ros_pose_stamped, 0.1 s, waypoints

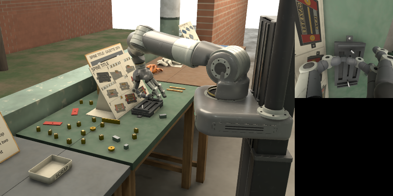R 408 -590 853, -20 0 -98, -94 29 19, 11, tips 0 -19 157, 30 94 176, 0 16 159, -30 94 177. Base. Camera 214 1041 1462, 11 -93 -35, -99 -12 0
pose: {position: {x: 0.4078, y: -0.5902, z: 0.8535}, orientation: {x: 0.592, y: -0.800, z: -0.061, w: 0.078}}
gripper: {position: 0.0114}
thumb: {thumb_x: 0.0000, thumb_y: -0.0192, thumb_z: 0.1574}
index: {index_x: 0.0303, index_y: 0.0941, index_z: 0.1759}
middle: {middle_x: 0.0000, middle_y: 0.0156, middle_z: 0.1593}
ring: {ring_x: -0.0303, ring_y: 0.0945, ring_z: 0.1766}
base: {forward: 0.0000, left: 0.0000, turn_left: 0.000}

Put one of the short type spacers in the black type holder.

pose: {position: {x: 0.4083, y: -0.5901, z: 0.8398}, orientation: {x: 0.597, y: -0.796, z: -0.059, w: 0.080}}
gripper: {position: 0.0000}
thumb: {thumb_x: 0.0000, thumb_y: -0.0138, thumb_z: 0.1551}
middle: {middle_x: 0.0000, middle_y: 0.0056, middle_z: 0.1542}
ring: {ring_x: -0.0303, ring_y: 0.0944, ring_z: 0.1767}
